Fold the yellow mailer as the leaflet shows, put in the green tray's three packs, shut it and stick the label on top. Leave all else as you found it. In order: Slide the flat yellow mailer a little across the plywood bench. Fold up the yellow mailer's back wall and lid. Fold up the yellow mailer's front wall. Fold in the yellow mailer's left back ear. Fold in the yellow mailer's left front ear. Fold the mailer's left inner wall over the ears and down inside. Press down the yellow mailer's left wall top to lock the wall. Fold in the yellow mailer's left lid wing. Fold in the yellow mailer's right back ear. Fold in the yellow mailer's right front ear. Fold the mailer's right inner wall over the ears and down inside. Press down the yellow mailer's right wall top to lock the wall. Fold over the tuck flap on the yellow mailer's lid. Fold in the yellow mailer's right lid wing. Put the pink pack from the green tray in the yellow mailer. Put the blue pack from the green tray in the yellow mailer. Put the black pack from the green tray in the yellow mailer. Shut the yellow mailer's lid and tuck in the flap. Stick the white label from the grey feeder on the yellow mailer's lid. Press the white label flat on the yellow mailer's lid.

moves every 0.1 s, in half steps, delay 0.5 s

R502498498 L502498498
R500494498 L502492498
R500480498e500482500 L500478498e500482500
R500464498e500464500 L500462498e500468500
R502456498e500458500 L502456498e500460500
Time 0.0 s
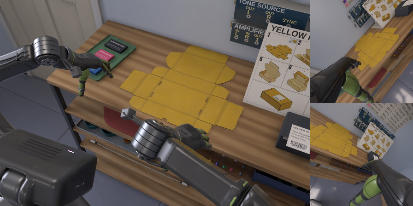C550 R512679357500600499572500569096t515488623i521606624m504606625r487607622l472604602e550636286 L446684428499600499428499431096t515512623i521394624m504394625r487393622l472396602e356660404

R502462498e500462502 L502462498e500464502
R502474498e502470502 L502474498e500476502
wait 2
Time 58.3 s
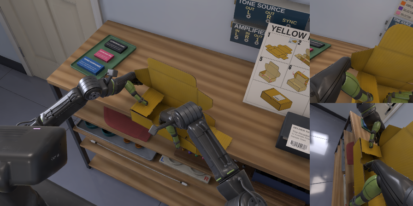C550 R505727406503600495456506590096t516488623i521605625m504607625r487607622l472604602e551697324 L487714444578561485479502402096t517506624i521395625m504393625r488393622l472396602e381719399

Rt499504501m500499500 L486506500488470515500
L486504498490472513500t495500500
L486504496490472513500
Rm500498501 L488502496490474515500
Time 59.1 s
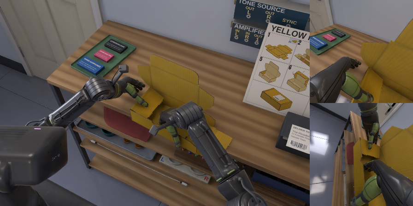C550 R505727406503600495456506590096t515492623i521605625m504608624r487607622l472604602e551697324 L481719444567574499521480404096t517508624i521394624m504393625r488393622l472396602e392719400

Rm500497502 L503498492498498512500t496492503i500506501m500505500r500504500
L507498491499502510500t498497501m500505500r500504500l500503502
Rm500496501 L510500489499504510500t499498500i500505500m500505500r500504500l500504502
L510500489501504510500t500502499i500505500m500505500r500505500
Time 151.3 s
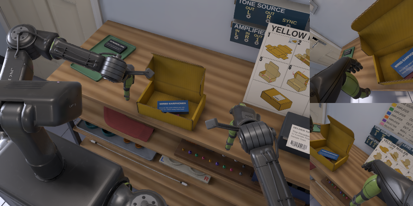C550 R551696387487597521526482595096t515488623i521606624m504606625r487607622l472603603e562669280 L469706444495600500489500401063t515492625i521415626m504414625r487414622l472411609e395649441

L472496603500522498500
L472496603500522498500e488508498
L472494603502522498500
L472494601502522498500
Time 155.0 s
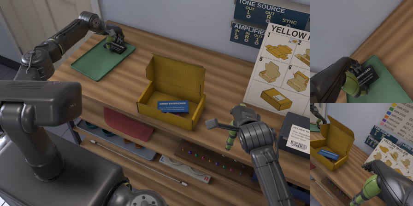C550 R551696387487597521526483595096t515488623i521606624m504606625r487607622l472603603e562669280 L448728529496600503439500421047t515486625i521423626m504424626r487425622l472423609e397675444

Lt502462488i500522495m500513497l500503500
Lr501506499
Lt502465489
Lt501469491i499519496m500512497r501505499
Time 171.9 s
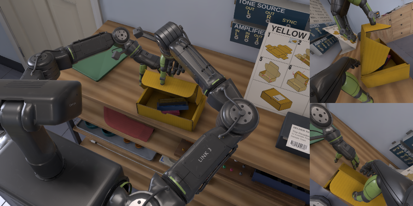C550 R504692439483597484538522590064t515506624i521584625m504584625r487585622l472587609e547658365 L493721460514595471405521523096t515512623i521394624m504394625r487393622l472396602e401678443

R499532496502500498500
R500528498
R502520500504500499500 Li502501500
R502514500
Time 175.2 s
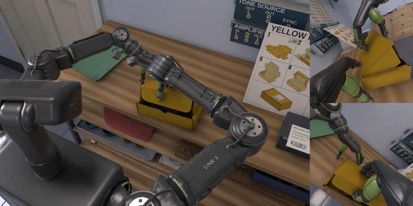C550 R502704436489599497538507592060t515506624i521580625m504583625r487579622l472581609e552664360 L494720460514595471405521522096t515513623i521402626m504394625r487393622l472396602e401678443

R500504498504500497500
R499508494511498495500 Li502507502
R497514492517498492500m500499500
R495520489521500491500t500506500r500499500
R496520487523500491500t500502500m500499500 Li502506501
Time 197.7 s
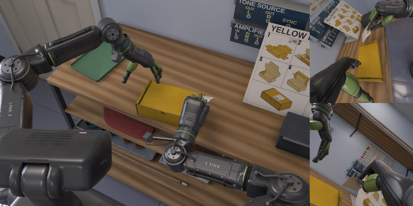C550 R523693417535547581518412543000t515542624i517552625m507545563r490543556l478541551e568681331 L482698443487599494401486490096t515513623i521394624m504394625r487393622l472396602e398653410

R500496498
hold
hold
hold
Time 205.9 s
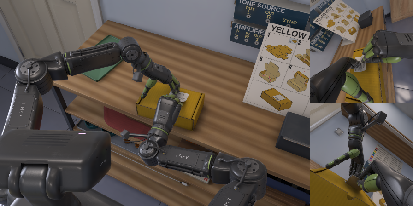C550 R507707427533547582518412544000t515541624i517552625m507545563r490543556l478541551e554689343 L497711436490599494401489490096t515513623i521397625m503394625r487393622l472396602e408658412

Li501510502m500497500
Lm501497500
Lm501498500
hold
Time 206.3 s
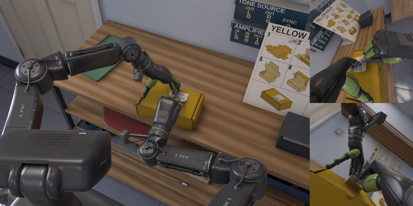C550 R507707427533547582518412544000t516541624i517552625m507545563r490543556l478541551e554689343 L498711436490599494401489490096t515513623i521398625m503392625r487393622l472396602e408658412

hold
Lm501498500
Lm501499500
hold
hold
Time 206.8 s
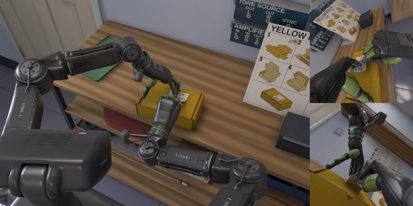C550 R507707427533547582518412544000t516541624i517552625m507545563r490543556l478541551e554689343 L498711436490599494401489489096t515512623i521400626m503392625r487393622l472396602e408658412

hold
Lm501500500
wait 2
Rt501508497i501491496
Rt501504499i501496499 Lm501501500
Rt500499500i500501500
Rt500497500i500503500
Rt500496500i499504500
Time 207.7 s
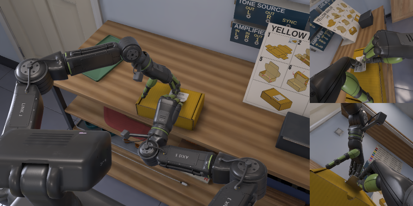C550 R507707427533547582518412544000t516541624i517552625m507545563r490543556l478541551e554689343 L498711436490599494401489489096t515513623i521400626m504392625r487393622l472396602e408658412

Rt500491500i499511500m500500502r500499502l500499502 Lm501502501
Rt500491499i499509500m500499507r500498506l500498505
Rt500492499m500499505r500498504l500499504
Rm500499507r500497504 Lm501503501
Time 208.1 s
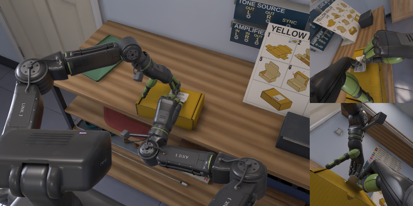C550 R507707427533547582518412544000t516539625i517553626m507545563r490543556l478541551e554689343 L498711436490599494401489489096t515513623i521401626m504392625r487393622l472396602e408658412

Rm500499505r500498504l501499503
Rm500500505 Lm501504501
Rt500501500l501499503 Li500501500m501504502
Rt500502500r500500502 Lm501505502
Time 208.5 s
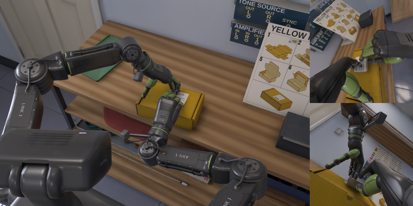C550 R507707427534547582517412544009t515529624i516562625m507544567r490542559l478540554e554689343 L497711436490599494401489489096t515513623i521405627m504392625r487393622l472396602e408658412

R499498494500502500500t500503500 Li499500500
R496496487t500503500r500501501l500500501
R492494481t500504500r500501501 Li499499500m501506502
R493492479t500505500 Li500498499
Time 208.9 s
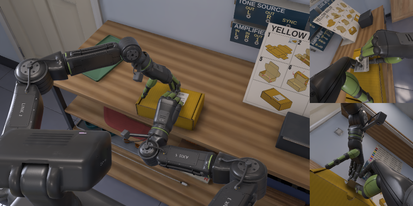C550 R507707427533547582517412544013t515526624i516564625m507543573r490539564l479539558e554689343 L497711436489599495401489489096t515513623i522406627m504392624r487393622l472396602e408658412

R493494477t500505499 Li500497499
R490496472t499505499 Li500492498m498501501
R488498470e500500500 Li500491498
R488496470t499504499e500500500 Li500492498m497498500
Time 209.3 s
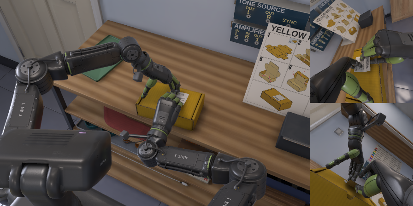C550 R507707426534547581518412544012t515526625i516564625m507544574r490540565l479539559e554690343 L497711436490599494401489490096t515513623i521406627m505394625r487393622l472396602e408658412

R493496479 Lm497497500
R499500492t500499500 Lm497497500
Lm497497501
Lm497496501
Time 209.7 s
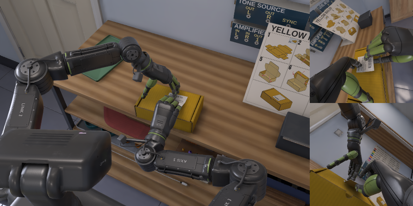C550 R505706421534547581518412543010t515529625i516564625m507544574r490540566l479539559e554691342 L497711436490599494401489490096t515513623i521400626m506398626r487393622l472396602e408658412

hold
Lm497495500
Lm497494500
R502500500
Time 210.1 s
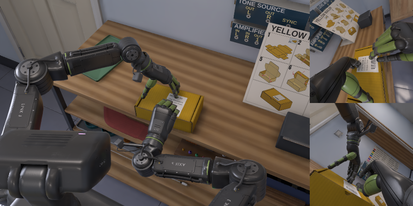C550 R503706418534547581518412543007t515532624i516564625m507544574r490540566l479539559e554691342 L497711436489599494401489490096t515513623i521395624m505397625r487393622l472396602e408658412

Lm497493499
R500500500
R500500500 Lm497492499
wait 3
Lm498493500
hold
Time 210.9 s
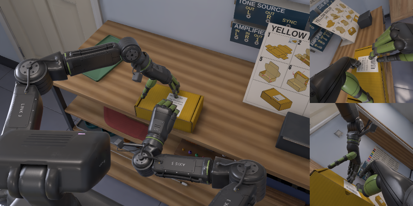C550 R503706418534547581518412543008t515531624i516564625m507544574r490540566l479539559e554691342 L497711436489599494401489491096t515513623i521394624m503394625r487393622l472396602e408658412

hold
hold
Lm499494499
Lm499494499
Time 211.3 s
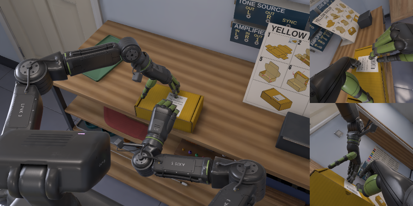C550 R503706418534547581518412543008t515531624i516564625m507544574r490540566l479539559e554691342 L497711436489599494401489491096t515513623i521394624m503394625r487393622l472396602e408658412

hold
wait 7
Lm499495500
hold
hold
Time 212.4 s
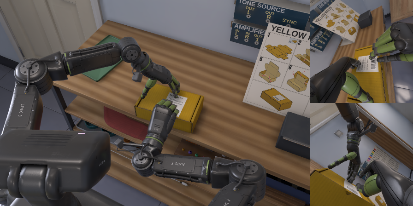C550 R503706418534547581518412543008t515531624i516564625m507544574r490540566l479539559e554691342 L497711436489599494401489490096t515513623i521394624m504393625r487393622l472396602e408658412

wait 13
Lm498496500
hold
hold
hold
hold
hold
hold
hold
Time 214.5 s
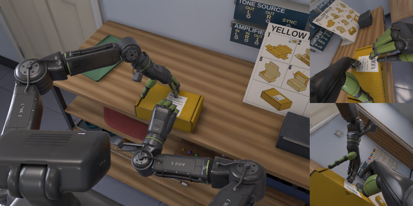C550 R503706418534547581518412543008t515531624i516564625m507544574r490540566l479539559e554691342 L497711436489599494401489490096t515513623i521394624m504393625r487393622l472396602e408658412

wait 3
Lm499496501
hold
hold
L498512498
hold
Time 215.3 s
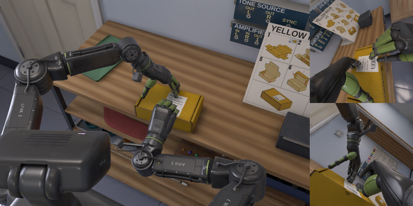C550 R503706418534547581518412543008t515531624i516564625m507544574r490540566l479539559e554691342 L497711436489599494401489490096t515513623i521394624m504393625r487393622l472396602e408658412

Lm499496499
hold
hold
hold
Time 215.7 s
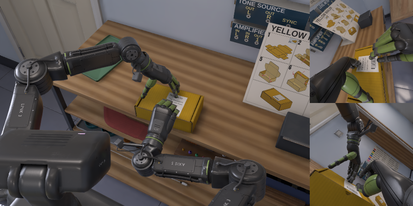C550 R503706418534547581518412543008t515531624i516564625m507544574r490540566l479539559e554691342 L497711436490599495401489490096t515513623i521394624m504394626r487393622l472396602e408658412

hold
hold
hold
hold
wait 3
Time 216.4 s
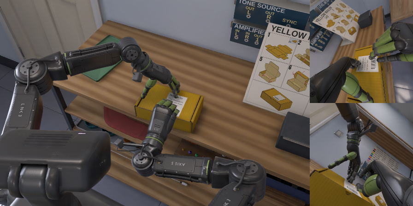C550 R503706418534547581518412543008t515531624i516564625m507544574r490540566l479539559e554691342 L497711436489599494401489490096t515512623i521394624m504393625r487393622l472396602e408658412

hold
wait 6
Lm499497501
hold
hold
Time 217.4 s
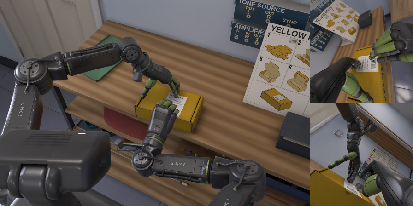C550 R503706418534547581518412543008t515531624i516564625m507544574r490540566l479539559e554691342 L497711436489599494401489490096t515512623i521394624m504393625r487393622l472396602e408658412

hold
hold
hold
R538484485t500487500i499512500e535482478
R576468474t500475500i499524500e567468452 L499508496
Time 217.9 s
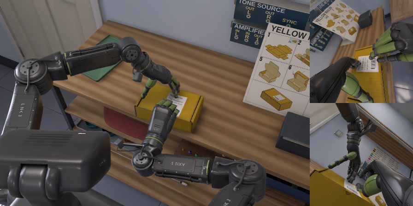C550 R503706418534547581518412543008t515531624i516564625m507544574r490540566l479539559e554691342 L497711436489599494401489490096t515512623i521394624m504394626r487393622l472396602e408658412

R593462482494500503500t500476500i499524500e577456440 L496492483m499497499
R593462496487500506500i500515500e567454438 L492474467
R590458506483502508500e558452439 L481476445m500500499
R589456512481502510500e548448442 L471492432m501502500
R587458515479502509500e539444447 L478516451m501503500
R583462515481502508500 L491530479
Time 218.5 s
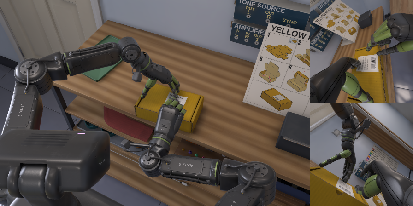C550 R514702415534548581518412544032t515514625i515580626m507544574r490540566l479539559e565685334 L497711435489599494401488490096t515512623i521394624m503393626r487393622l472396602e408657412

R553478509489500505500 L499524494
R518490502496500501500 L498504498m500500501
L496484499498502502500e502488498
L491462505
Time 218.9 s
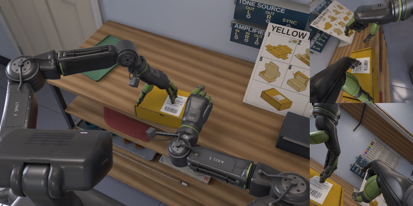C550 R534694417531561573524420556047t515504624i515589626m507544574r490540566l479539559e576673321 L492708424487599494401486490096t515513623i521394624m504392625r487393622l472396602e400654411

L482452514
L476458517
L482474512
hold
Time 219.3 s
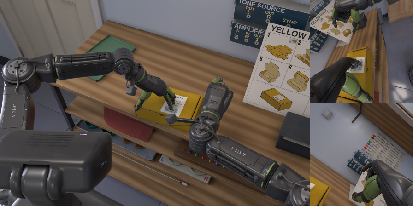C550 R543690418530567568527426562047t515504624i515589626m507544574r490540566l479539559e578670317 L492711423487599494401487490096t515513623i521394624m504394625r487393622l472396602e400654411

hold
hold
hold
hold
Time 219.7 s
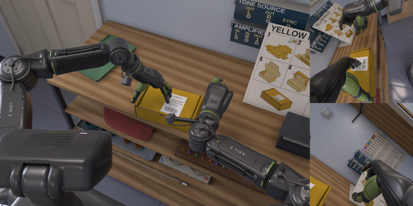C550 R543691418530567568527426561047t515504624i515589626m507544574r490540566l479539559e578670317 L489703425487599494401487491096t515513623i521394624m504394625r487393622l472396602e398652410

hold
R498498498
hold
hold
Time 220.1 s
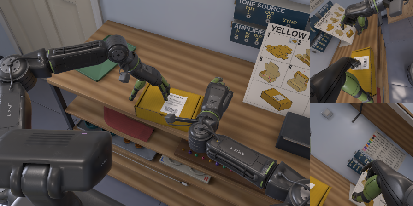C550 R543691418530567568527426561047t515504624i515589626m507544574r490540566l479539559e578670317 L488702426487599493401486491096t515513623i521394624m504394626r487393622l472396602e397652410

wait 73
L532504514
L563514530
L568528531
L553536527e558514504
L528536516e534514502
L508528503
L498516498
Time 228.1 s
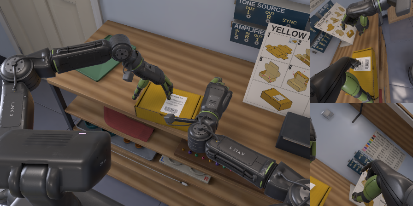C550 R543690418530567568526426561047t515504624i515589626m507544574r490540566l479539559e578670317 L493703429487599493401486491096t515513623i521394624m504394626r487393622l472396602e400652410

hold
hold
Lm500499500
hold
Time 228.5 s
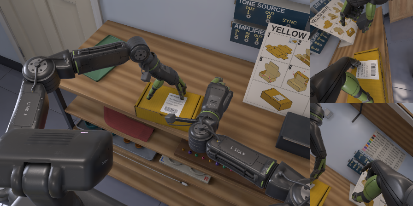C550 R543691418530567568527426561047t515504624i515589626m507544574r490540566l479539559e578670317 L503711433487599493401486491096t515513623i521394624m504395625r487393622l472396602e413656412

R500496498t500495500i500505499 L494506499m500498500
R505486491t500483499i500515498 L484482498499496504500m500497501
R511476481 L470452496500494502500m499498501
R506480483i501510499 L446442493498490498500
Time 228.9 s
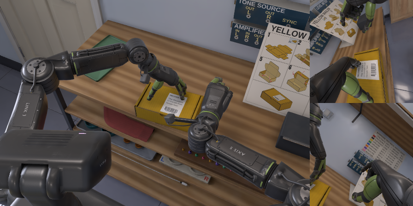C550 R543691418530567568527426561047t515504624i515589626m507544574r490540566l479539559e578670317 L503711433489599494401488491096t515513623i521394624m504395625r487393622l472396602e413657412

L424458492499484494500m500501500
Ri500501500 L414470495499482492500e405490483
L414474495499482492500e408492478
R500498500 L416472493499482492500m500501500e409498472
L416472493499484492500e413504468
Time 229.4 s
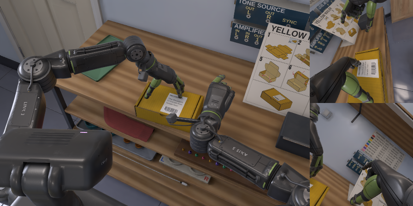C550 R545689417530567568527426562068t515490624i515602624m507544574r490540566l479539559e579669315 L500707434488599494401488488096t515512623i521394624m504392625r487393622l472396602e410655412

L418472493499484492500e418508465
L422474494499484492500
L450484495501490496500
L482494498500496500500
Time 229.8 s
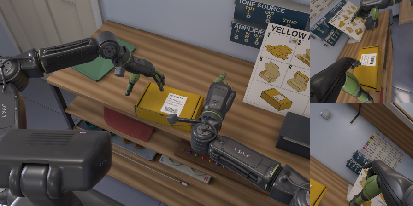C550 R545687416530567568526426561072t515488623i515606624m507544574r490540566l479539559e580669314 L480698432496600492404494474096t515512623i521394624m504393625r487393622l472396602e384652406

hold
L504498499
hold
hold
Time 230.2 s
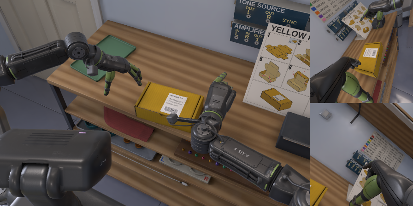C550 R545687416530567568526426561072t515488623i515606624m507544574r490540566l479539559e579669314 L463693432504600492407501462096t515512623i521394624m504394625r487393622l472396602e368654399

hold
R501496496
hold
hold
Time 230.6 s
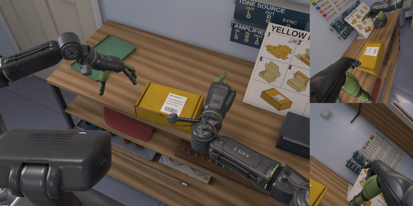C550 R545688416530567568527426561072t515488623i515606624m507544574r490540566l479539559e579669314 L463693432503600492408500462096t515512623i521394624m504394625r487393622l472396602e368654399

hold
hold
hold
hold
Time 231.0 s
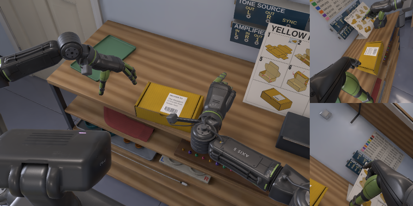C550 R545687416530567568526426561072t515488623i515606624m507544574r490540566l479539559e580669314 L462693432503600492408500462096t515512623i521394624m504394625r487393622l472396602e368654399

hold
hold
hold
hold
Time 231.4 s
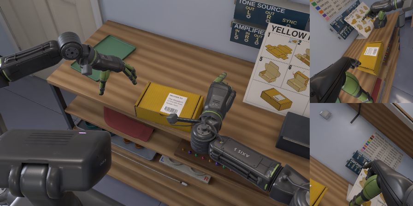C550 R545687416530567568526426561072t515488623i515606624m507544574r490540566l479539559e580669314 L462693432503600492408500462096t515512623i521394624m504394625r487393622l472396602e368654399

done
